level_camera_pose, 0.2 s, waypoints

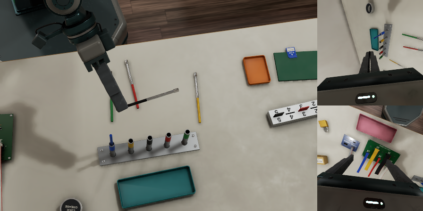R -497 1084 395, 0 100 0, 94 0 34, 128. L -30 1035 421, 42 71 -57, -19 68 71, 5. Camera 1258, 5 93 37, 100 -5 0
R376771349500600500594500534128 L493759355542571443481568571005

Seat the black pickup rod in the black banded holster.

L497757354550559436450580534000
